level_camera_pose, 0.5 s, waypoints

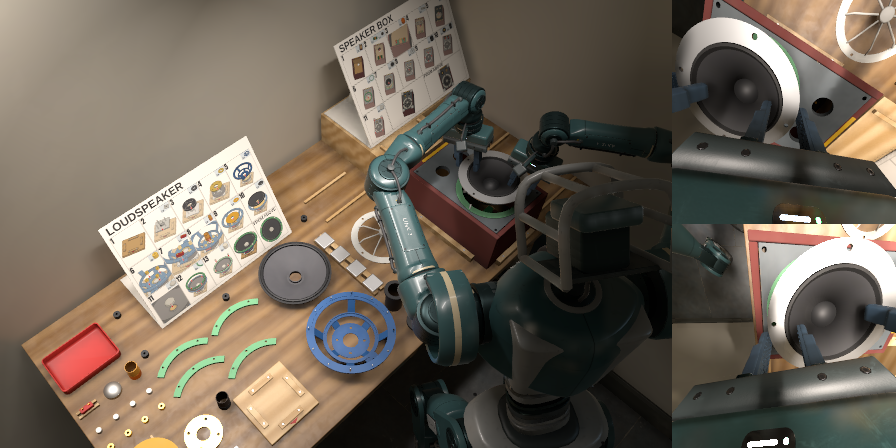R 450 1222 1006, -11 99 6, -84 -13 52, 37. L 329 1221 1076, 14 99 -9, -84 17 51, 36. Base. Camera 1430, 0 81 59, 100 0 0
R612805501489599506416487552037 L582805519514599491416517551036 B500500500

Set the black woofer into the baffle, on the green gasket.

R611810502486599507416485551034 L584810518516598491416519551034
